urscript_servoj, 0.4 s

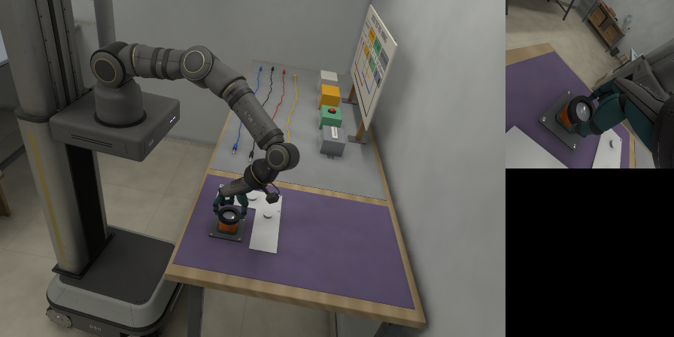R joints 2 72 -37 54 15 93 143, 466 -201 53, 0 -1 -100, -99 -14 0, 34, tips 13 7 105, 13 69 106, 5 38 52. Torso joints 577. Base. Camera 604 -882 701, -11 80 -58, 97 23 13
servoj([0.0271, 1.2593, -0.6472, 0.9384, 0.2690, 1.6285, 2.4941])
rq_move(146)
set_thumb([0.013, 0.007, 0.105])
set_index([0.013, 0.069, 0.106])
set_middle([0.005, 0.038, 0.052])
set_torso([0.577])
set_base([0.000, 0.000, 0.0000])

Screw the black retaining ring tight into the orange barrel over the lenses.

servoj([0.1487, 1.3405, -0.6250, 0.7473, 0.4028, 1.7923, 2.7485])
rq_move(195)
set_thumb([0.014, 0.021, 0.104])
set_index([0.014, 0.055, 0.103])
set_base([0.000, 0.000, 0.0001])
